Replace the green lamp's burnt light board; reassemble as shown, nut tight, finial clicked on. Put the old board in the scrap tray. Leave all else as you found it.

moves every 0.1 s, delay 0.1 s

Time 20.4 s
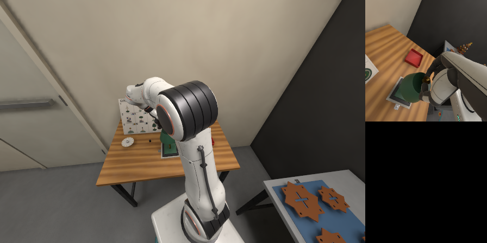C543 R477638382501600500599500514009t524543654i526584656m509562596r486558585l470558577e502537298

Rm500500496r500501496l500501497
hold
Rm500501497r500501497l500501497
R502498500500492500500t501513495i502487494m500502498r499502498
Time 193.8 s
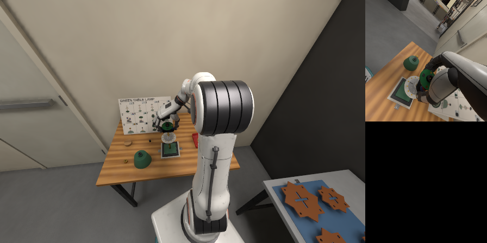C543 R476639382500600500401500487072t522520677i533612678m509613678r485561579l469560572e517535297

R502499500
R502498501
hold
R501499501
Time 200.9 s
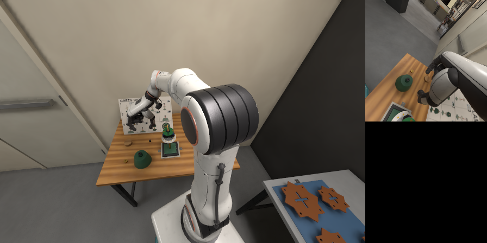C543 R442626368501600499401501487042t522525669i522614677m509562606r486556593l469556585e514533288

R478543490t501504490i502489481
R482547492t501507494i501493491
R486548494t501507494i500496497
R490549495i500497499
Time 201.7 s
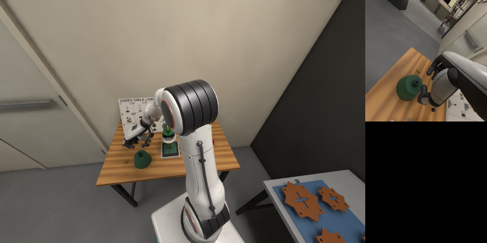C543 R429665363501600499401500487023t525535655i524598657m509562605r486556594l469556585e503538302

R501511499
R502503499
hold
hold
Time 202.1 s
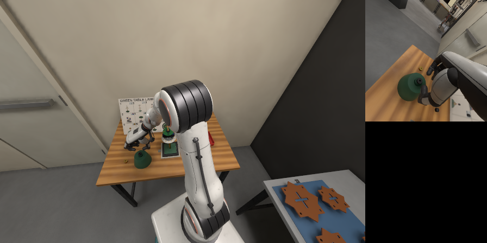C543 R429670363500600500401500487023t524535655i524598657m509562605r486556594l469556585e501540305

hold
hold
R500504495
R500511491
R500519492
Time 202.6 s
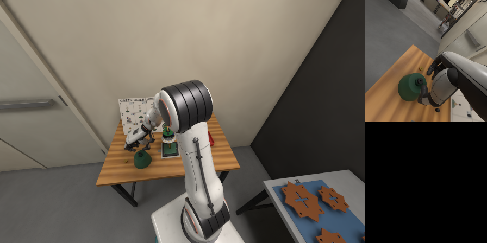C543 R429672361500600500401500487023t524535655i524598657m509562605r486556594l469556585e501540305

R501523496
R501520499
R501513500
R501505500
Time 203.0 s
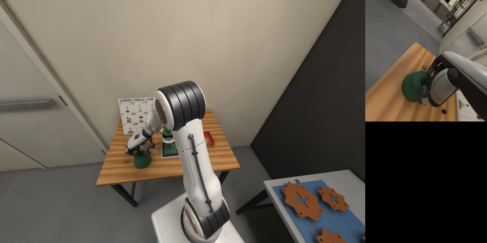C543 R429681360500600500401500487023t524535655i524597657m509562605r486556594l469556585e498542309

hold
hold
Rt500503500i500498501
Rt500505500i500496501
hold
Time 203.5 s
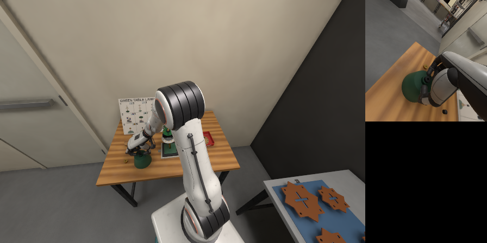C543 R429681360499600500401499487021t524537655i524596656m509562605r486556594l469556585e498543310

Rt500504500i500495500
Rt500499500i500495500
Rt500497500
Ri501496501
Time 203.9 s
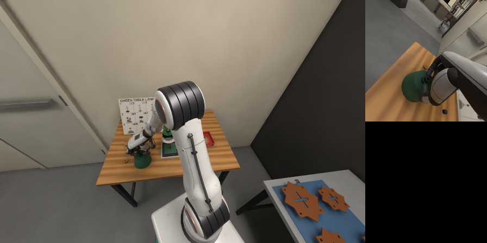C543 R429681360499600500401499487015t524540655i525591656m509562605r486556594l469556585e498543310

Rt500502499i500498499r500501500l501500499
Rt501509498i501494498m500500496r500501497l501500497
Rt501514496i501490496r500500496l501500496
Ri502490496m500500495r500500496
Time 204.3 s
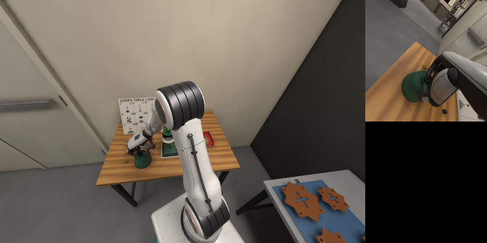C543 R429681360500600500401500487014t524540654i525589655m509562603r486557592l470556583e498543310

Rt501513496i502488496m500500495r500500496l501501496
Rr500501496
Rm500500496r500501496l501501497
Ri502488495m500500496r500501496l500501497
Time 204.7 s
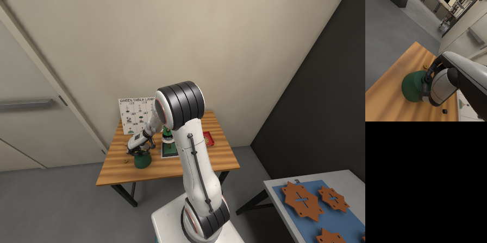C543 R429681360500600500401500487012t524542654i525588655m509562597r486557587l470557579e498543310

hold
R501497499m500500496r500501496l500501497
R501493499m500500496r500501496l500501497
R500488499t502511496i502490496m500501496l500501497
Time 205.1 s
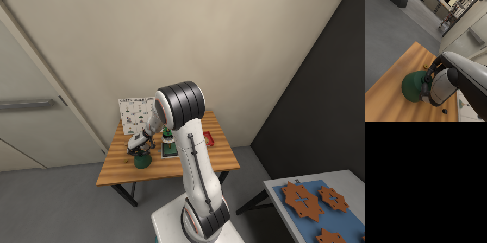C543 R429681360500600500401500487012t524542654i525588656m509562593r486558583l469558575e498542310

R500482500t502512495i502489495r499502498l500501498
R501470500t501508497i501492497m500502498l500501498
R502458500t501509497i501491497r499502499
R503451501t501510496i502490496r500502499
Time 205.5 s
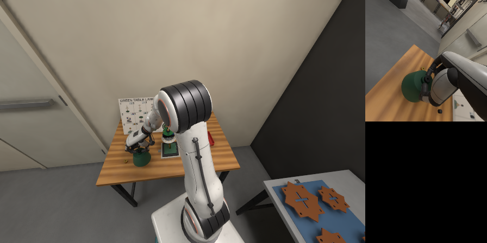C543 R429671360500600500401500487013t524542654i525589656m509564589r486560580l469560572e501540305

R505449502t501512496i502488495
R507448503t501512495i502487494
R510447504t502514495i503486494
R512449505
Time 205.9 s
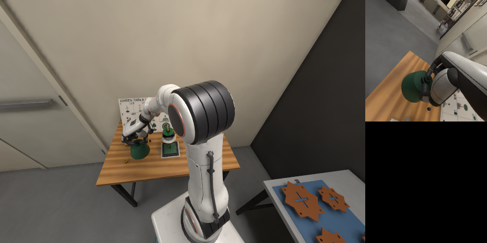C543 R431649361499600501401499487013t524542654i525588656m509564589r486561579l469560572e508535294

R515450506499499499500
R518452508
R521453510
R525456512
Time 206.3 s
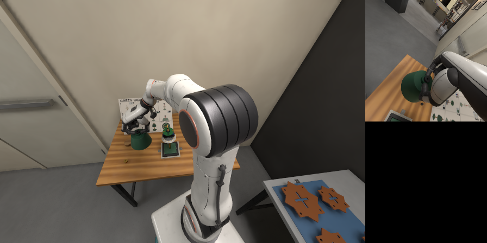C543 R438629364499600501401500487013t524542655i526588656m509564589r486561579l469560572e513533287

R529458514
R533463515
R537468517
R540475519
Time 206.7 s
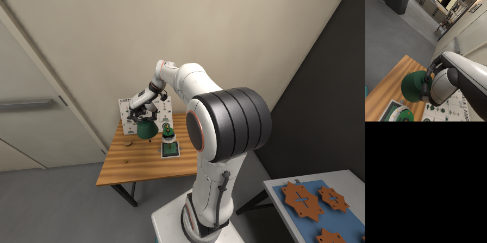C543 R450612371499600501401499487013t524542655i526588656m509564589r486561579l469560572e516533284

R543481521
R544492521
R542502520
R531510515
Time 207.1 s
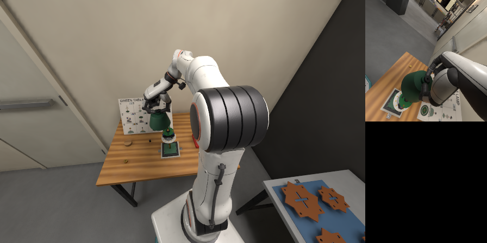C543 R468606380499600500401499487013t524542655i526588656m509564589r486561579l469560572e517533287

R518514509500500499500
R509511504
hold
hold
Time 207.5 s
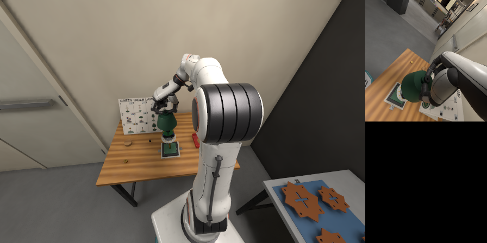C543 R475611383499600500401499487013t524542655i526588656m509564589r486561579l469560572e518534291

hold
hold
R501504500
R502511500
R502521499
